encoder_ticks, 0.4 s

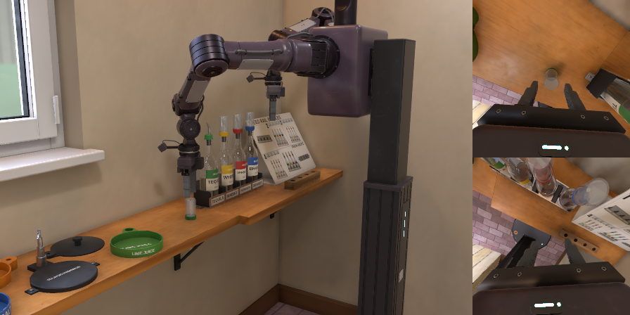R joints 127 32 -115 127 -68 22 151, 367 -97 302, 0 0 -100, 53 -85 0, 54. L joints 94 60 -124 101 -60 -3 -29, 435 327 93, 0 0 -100, 38 -93 0, 54. Torso joints 799. Base. Camera -502 1476 496, 54 -82 -19, -84 -55 0
3492,2407,742,3491,1274,2298,3763,54,3121,2734,642,3196,1364,2010,1721,54,799,0,0,2048

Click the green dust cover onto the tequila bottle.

3491,2408,741,3490,1274,2297,3761,54,3102,2724,641,3184,1381,2004,1719,54,799,0,0,2048
